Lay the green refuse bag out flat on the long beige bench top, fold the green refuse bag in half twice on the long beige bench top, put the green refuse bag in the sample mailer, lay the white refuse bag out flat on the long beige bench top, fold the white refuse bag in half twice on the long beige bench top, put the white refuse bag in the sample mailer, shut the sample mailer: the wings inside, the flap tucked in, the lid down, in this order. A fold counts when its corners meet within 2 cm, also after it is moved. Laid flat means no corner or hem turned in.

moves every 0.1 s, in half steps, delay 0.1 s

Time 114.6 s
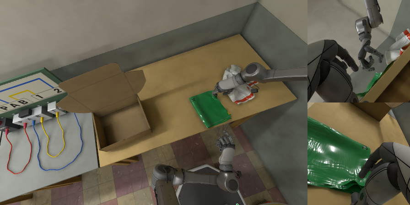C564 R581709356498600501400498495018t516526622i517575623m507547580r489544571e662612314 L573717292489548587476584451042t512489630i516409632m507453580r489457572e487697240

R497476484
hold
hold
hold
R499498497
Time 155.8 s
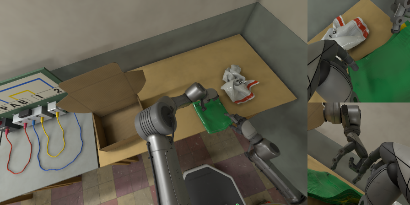C564 R583710316453557567467418547043t512511630i516591632m507547580r489543571e654708195 L561709344501600501407501462046t512492633i516406634m506453581r489457571e490607284

R498496493501500498500 L501508498
R498496493499500497500 L501514498
R499494491 L501518498
R497494491496500499500 L503522499
R497494491497500497500 L503522499
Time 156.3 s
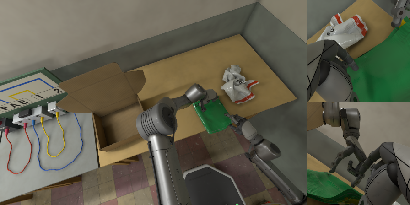C564 R583709314453559566466419548043t512511630i516591632m507547580r489543571e656707195 L561713344501600501407501462046t512492633i516406634m506453581r489457571e490609285

R499494491 L503520499
R499494491499500497500 L501518496
R499494491 L501516498
R498494493498500499500 L500510500
L499504497
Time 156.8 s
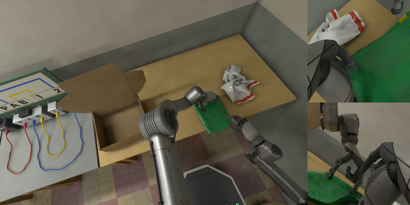C564 R583708313455561565465421550043t512511630i516591632m507547580r489543571e661706196 L562718344501600501408501462047t512493633i516406634m506453581r489457571e491615285

L499504497
Lt500499500
hold
Lt500498500
Li501500501
R497502501497500497500
R494506505493500496500 L499502497
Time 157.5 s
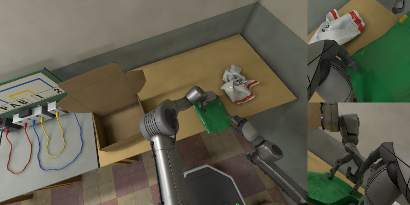C564 R583708313455562565465421550043t512511630i516591632m507547580r489543571e662706197 L562718344501600501408501462046t512492633i516406635m506453581r489457571e492615285

R493508508492498493500
R493508510490500493500
R491504516492500493500
R488502519494500494500
R487502521493500496500
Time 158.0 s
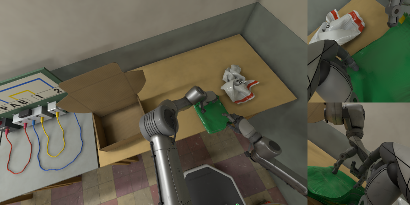C564 R581711315458568560461427556043t512511630i516591632m507547580r489543571e672703209 L562718344501600501408501462046t512492633i517407635m506453581r489457571e491615285

R489500522493500496500 Li500500499
R489500522495500496500
R489500522495500496500 Lt500498500
R490502518497500497500e508490547
R494504513497500497500e506492533
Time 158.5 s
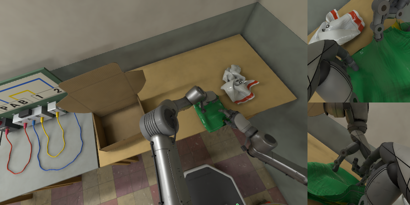C564 R578712322461573555458432560043t512511630i516591632m507547580r489543571e676702224 L562718344501600501408501462046t512492633i517407634m506453581r489457571e491615285

R496508505e498500514
R497508501t500499501 Li499500501
hold
Rt499496501
Rt499494501
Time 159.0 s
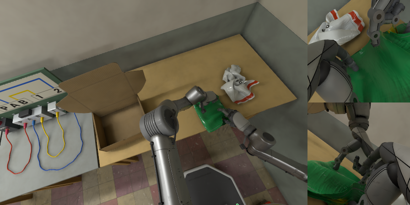C564 R578713323462575554457433561038t513515630i516591632m507547580r489543571e676701228 L562718344501600501407501462045t512491633i516407635m506453581r489457571e491615285

Rt499493501 Li500499500
Rt499492501 L499502497
Rt499491500
hold
Rt499490500 Li501499500
Rt498490501
Rt498489501 Lt500499501
hold
R499506497t498488500 Li500500499
R500506494
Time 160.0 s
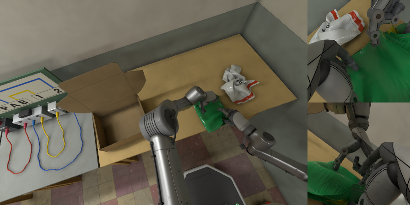C564 R578713324462575554457433561040t513513631i516591632m507547580r489543571e677701228 L562718344501600501408501462046t512491634i517406635m506453581r489457571e491615285

R503506490t498487500
R504506487
R505506485t498486499 Lt500500499
R503506484
R503506484 L499500497
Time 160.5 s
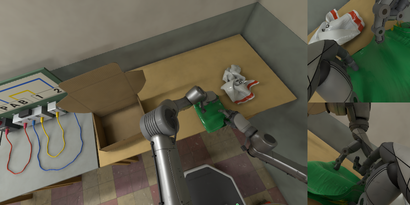C564 R579713321462574555457433561040t513513630i516591632m507547580r489543571e677701226 L562718344500600501408500462046t512491633i516406634m506453581r489457571e492615285

R502506486t498487499 Li500500501
R504506489t498488498
R503506490 Li500501501
Rt498488499
Rt498489499
